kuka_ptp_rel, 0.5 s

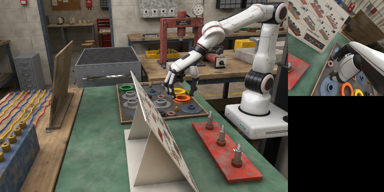R joints -22 -10 115 -33 50 21, 550 161 123, -1 0 -100, 100 -3 -1, 63, tips 21 24 177, 33 109 178, 9 108 178, -14 57 94, -31 55 84. Torso joints 347. Base. Camera 854 1090 501, -12 -92 -37, -99 14 -3

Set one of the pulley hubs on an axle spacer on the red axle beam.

PTP_REL {A1 15.34, A2 4.41, A3 -1.70, A4 15.03, A5 -7.12, A6 -19.62}
GRIP(63.3)
